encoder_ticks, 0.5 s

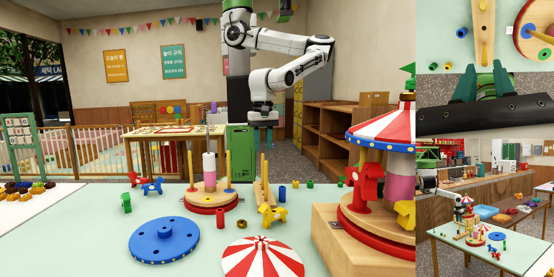R joints -68 74 114 104 -68 -72 126, 698 78 193, 0 0 -100, 18 -98 0, 30. Torso joints 608. Base. Camera 1475 7 382, -97 -15 -20, -15 99 -5
1277,2891,3343,3235,1274,1228,3486,30,608,0,0,2048

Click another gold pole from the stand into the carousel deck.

1287,2835,3383,3161,1318,1274,3512,0,608,0,0,2048
